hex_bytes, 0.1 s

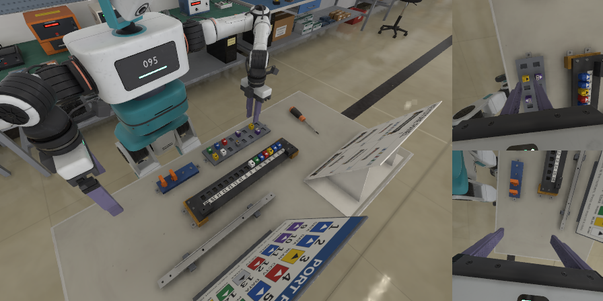R -298 431 248, 0 100 0, 61 0 -79, 128. L 109 592 699, 0 100 -1, 61 -1 -79, 32. Base. Camera 679, -1 76 65, 100 1 0

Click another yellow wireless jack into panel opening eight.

8008008008008008000008057FD87B800800800C01800800800
